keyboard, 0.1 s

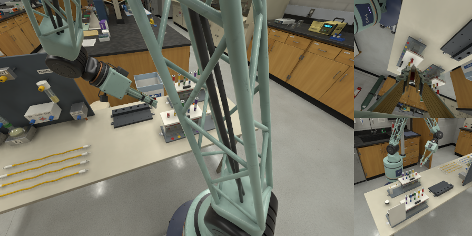R -125 409 518, 58 74 34, -62 12 78, 13. Base. Camera 682, 0 71 70, 100 0 0

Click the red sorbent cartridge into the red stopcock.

> d18 f5 w7 i3 e5 j1 x13
